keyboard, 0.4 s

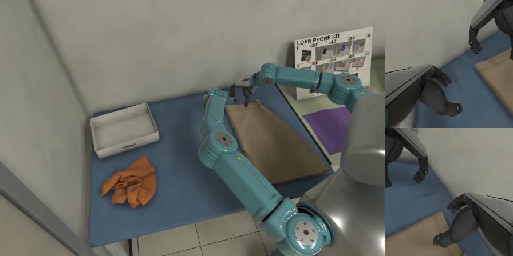R 173 869 941, -9 99 -5, -63 -2 78, 73, tips 15 3 125, 21 91 125, 4 91 125. L 44 870 863, 10 99 5, 39 1 -92, 58, tips 15 -11 124, 21 -83 125, 4 -84 125. Base. Camera 1781, -4 75 66, 100 6 0

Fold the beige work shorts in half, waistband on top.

R> x1 B 40 70 -11.9
